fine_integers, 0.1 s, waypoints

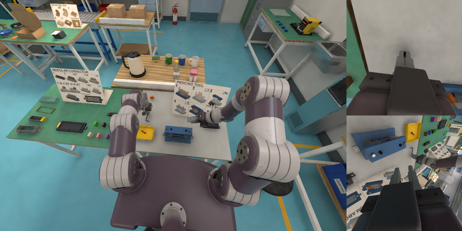R 404 -62 260, 18 70 -69, -18 71 68, 24. L 583 289 31, 7 0 -100, -4 -100 0, 6. Base. Camera 14 8 913, 54 6 -84, 10 -99 0
40435,-6208,25962,-1476,26889,10970,2374,58279,28886,3124,31380,-681,1033,569,0,0,0

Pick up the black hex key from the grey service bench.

40331,-6175,25929,-1476,26882,10970,2374,58224,28913,10264,31374,-682,1033,0,93,32,-5
